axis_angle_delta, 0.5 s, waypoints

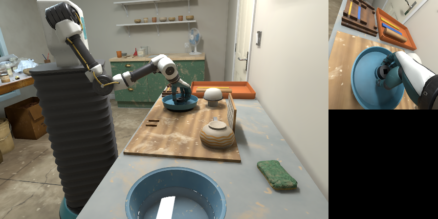R 522 -211 51, 0 0 -100, 81 59 0, 46, tips 15 16 124, 21 76 125, 5 78 125, -13 70 121, -28 73 109. Base. Camera 234 -1232 412, 18 91 -36, 98 -21 -5

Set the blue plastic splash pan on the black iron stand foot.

position: 0.0 0.0 0.0; rotation: -0.89 0.45 -0.07 0.1; gripper: 7.2; thumb: 0.0 -1.7 0.0; index: 0.0 1.6 0.0; middle: 0.0 1.6 0.0; ring: 0.0 2.0 0.1; little: 0.0 1.8 -0.1
